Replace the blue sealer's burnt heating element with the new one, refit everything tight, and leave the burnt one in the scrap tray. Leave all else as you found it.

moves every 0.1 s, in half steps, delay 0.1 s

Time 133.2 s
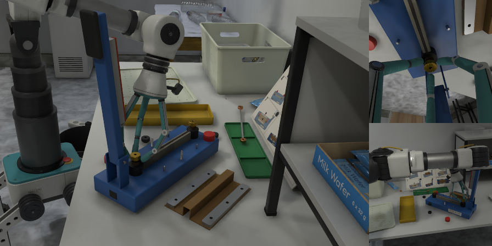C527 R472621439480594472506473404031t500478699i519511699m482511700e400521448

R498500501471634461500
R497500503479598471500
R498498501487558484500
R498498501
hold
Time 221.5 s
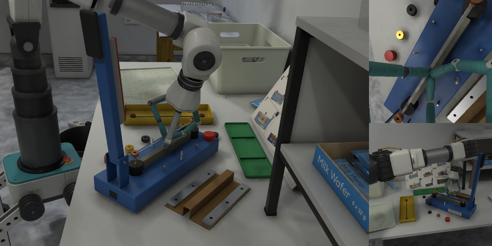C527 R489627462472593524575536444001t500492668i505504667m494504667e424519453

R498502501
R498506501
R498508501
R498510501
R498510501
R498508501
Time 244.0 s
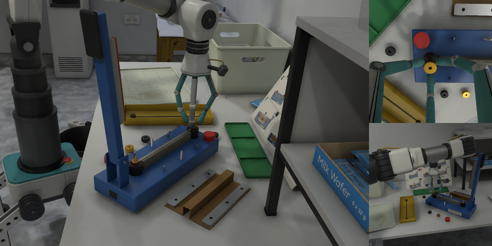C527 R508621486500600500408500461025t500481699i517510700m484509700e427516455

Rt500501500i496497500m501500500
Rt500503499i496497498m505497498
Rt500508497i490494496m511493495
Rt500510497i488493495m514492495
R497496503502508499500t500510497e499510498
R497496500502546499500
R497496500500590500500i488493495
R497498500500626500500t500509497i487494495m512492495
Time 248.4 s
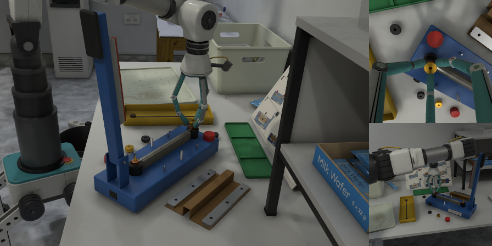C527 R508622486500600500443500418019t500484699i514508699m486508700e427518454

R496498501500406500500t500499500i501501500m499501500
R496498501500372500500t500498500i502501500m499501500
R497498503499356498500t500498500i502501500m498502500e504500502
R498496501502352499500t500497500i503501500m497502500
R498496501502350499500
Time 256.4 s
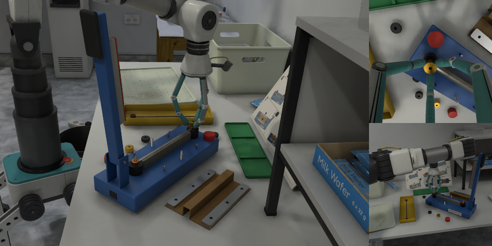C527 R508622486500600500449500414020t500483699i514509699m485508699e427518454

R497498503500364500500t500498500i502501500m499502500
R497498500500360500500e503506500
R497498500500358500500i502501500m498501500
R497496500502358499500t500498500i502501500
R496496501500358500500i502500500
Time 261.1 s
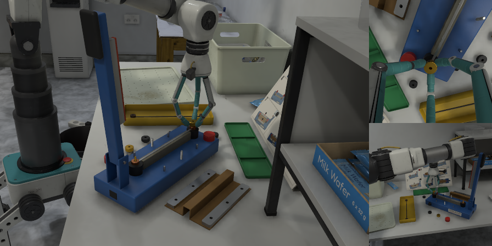C527 R508622486500600500433500575019t500484698i514507699m487508699e427517454

R498496501500648500500t500508498i487495496m511491496
R498496501500648500500i488496496m510492496e504502502
R498496501500646500500t500509497i486495495m512491495
R497496500500646500500t500508498i487495496m510492496
R497496500500646500500t500508497m511491495e500504500
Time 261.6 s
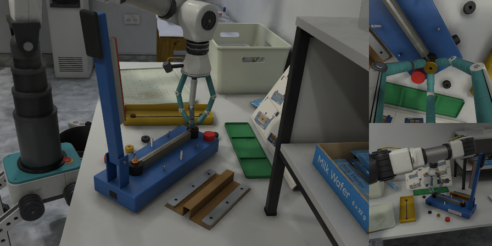C527 R508622486500600500526500597019t500484699i514507699m487508699e427517454

R497498500500648500500t500510497i485494495m512490495
R498498501500648500500t500511497i483493494m514489494
R498496501500648500500t500507498i487495496m510491496
R498496501500648500500t500509497i485494495m511490495e503506500
R497496500500646500500t500510496i484494494m513490494
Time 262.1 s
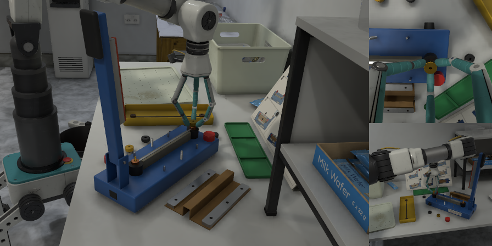C527 R508622486500600500595500531019t500484699i514507699m486508699e427517454

R497498500500646500500t500508498i487496496m510492496
R497498500500646500500m511492496
R496496501500648500500m510492496
R496496501500648500500e500502500
R496496501500624500500
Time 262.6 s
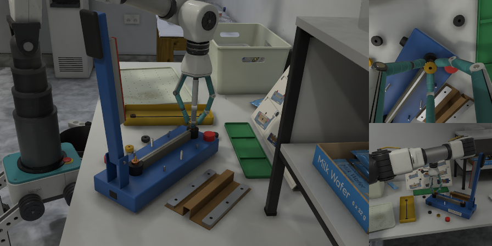C527 R508622486500600500578500437019t500484699i514507699m486508699e427517454

R497498503500582500500
hold
hold
R498496501t500509497i484496495m510489496
Rt500510497i483495494m512487495
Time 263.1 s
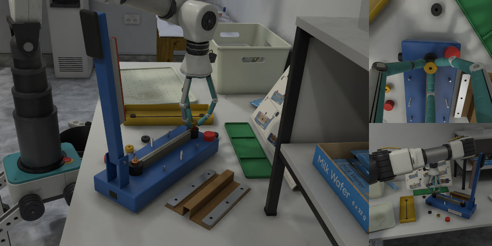C527 R508622486500600500542500409019t500484699i514507699m487509699e427518454

R497496500500504500500t500512496i481494493m513486494
R497496500500520500500
R497496500500536500500i481495493
R496496501500534500500
hold
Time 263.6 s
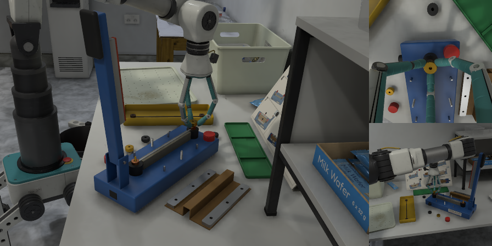C527 R508622486500600500532500405018t500484699i514507699m487508699e427517454

hold
hold
hold
R497496500499520498500
R497496500500538500500
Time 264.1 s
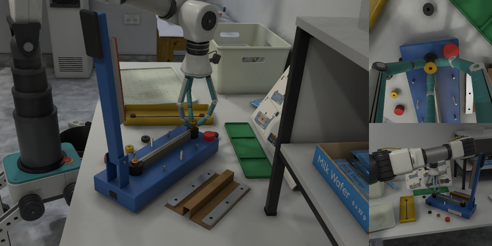C527 R508622486500600500526500404018t500485699i514507699m487508699e427517454

R497496500500538500500i480496493m513485493
hold
hold
hold
hold
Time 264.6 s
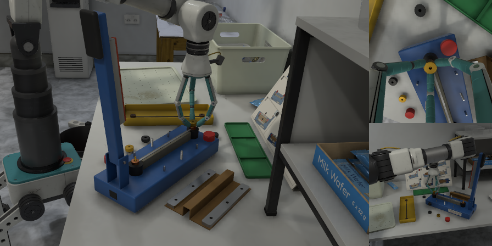C527 R508622486500600500509500400018t500484699i514507699m487508699e427517454

hold
Rt500506498i490498497m506493497
Rt500501500i500499500m500500501
Rt500499500i501501500m499500500
Rt500499500i501501500m499501500
R497498503t500498500i501502500m498501500
Rt500498500i502502500m498501500
Rt500494500i504503500m494503500
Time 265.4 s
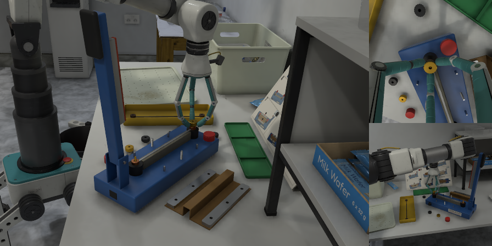C527 R508622486500600500509500400023t500482699i516508699m485509700e427517454

Rt500495500i504503500
hold
hold
R498488501500492500500
R496472501497478503500
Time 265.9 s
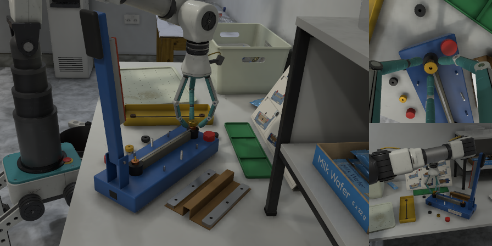C527 R508622486500600500509500400035t500476699i521512699m479512700e427517454

R487460500495464504500e492502496
R470458501494454505500e481500492
R453468499494452505500
R436480497494450505500
R429490498495450507500
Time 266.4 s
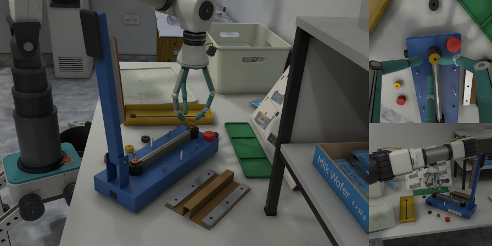C527 R504616486498600497533498406035t500476699i521512699m479512700e425517453

R426496498496450508500
R425502499496450508500
R426510498495450509500
R426514498495450509500e468490492
R428518497496450511500e471492493
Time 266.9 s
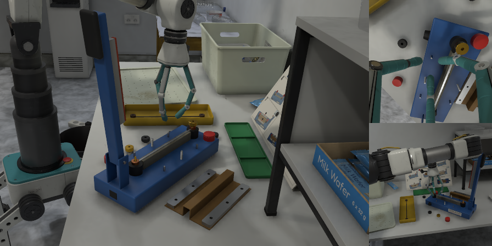C527 R490617485495600492563497423035t500476699i521512699m479512700e416514451

R428520497498452510500
R428520497499452511500
R429524498499452511500
R432530498499450511500
R438536499499450511500
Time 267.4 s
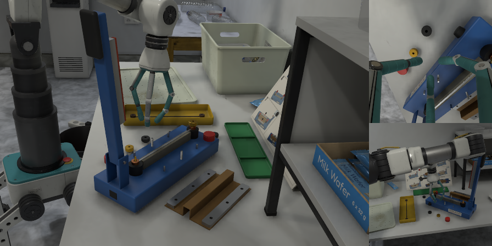C527 R476621484491599488585502448035t500476699i521512699m479512700e411511450

R440542499499450511500
R445548498497452513500
R452554501499452514500e517504502
R464548500499460511500
R477532500501474507500
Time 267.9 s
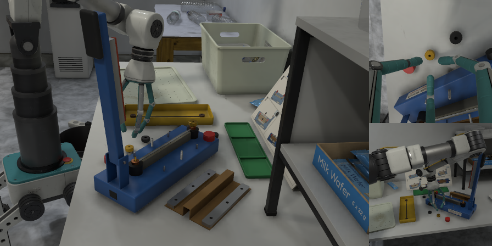C527 R465630484487598483597509478035t500476699i521512699m479512700e411509450

hold
hold
hold
hold
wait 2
R498520501497500500500
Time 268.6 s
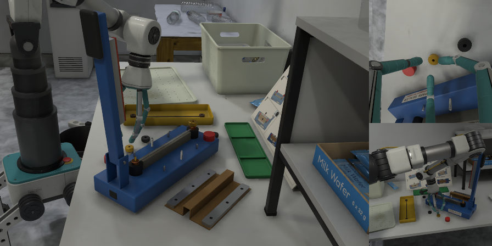C527 R463633483486598483598511487035t500476699i521512699m479512700e412510450

R500540500
R500552500
R500548500
R497532500
hold
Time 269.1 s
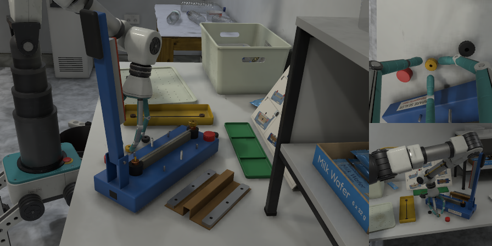C527 R463641483486597481598511486035t500476699i521512699m479512700e417512451

hold
Ri501501501
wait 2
Rt500504501i497498501m505497500
hold
Rt500505500i496498500m505497500
